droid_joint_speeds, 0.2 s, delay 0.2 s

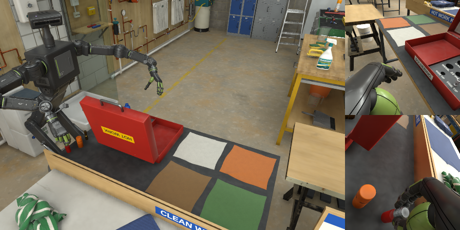R joints 86 97 -113 132 32 -58 82, 347 -416 78, 0 0 -100, 90 -43 0, 15, tips 15 30 124, 24 59 125, 6 62 126, -10 43 56, -22 42 51. L joints 76 38 -81 54 122 -50 -5, 642 187 149, -19 -58 -79, -96 29 2, 96, tips 15 12 123, 21 -106 124, 4 -106 125, -13 -107 122, -28 -104 102. Torso joints 430. Base. Camera 1242 -1271 996, -24 79 -56, 95 30 1

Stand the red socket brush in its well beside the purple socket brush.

[0.11, 0.11, 0.30, 0.11, 0.38, -0.20, -0.29, 1.00, 0.000, 0.000, 0.000, 0.000, 0.000, 0.000, 0.000, 0.000, 0.000, 0.000, 0.000, 0.000, 0.000, 0.000, 0.000, 0.00, 0.00, 0.00, 0.00, 0.00, 0.00, 0.00, 0.00, 0.000, 0.000, 0.000, 0.000, 0.000, 0.000, 0.000, 0.000, 0.000, 0.000, 0.000, 0.000, 0.000, 0.000, 0.000, 0.000, 0.000, 0.000, 0.00]
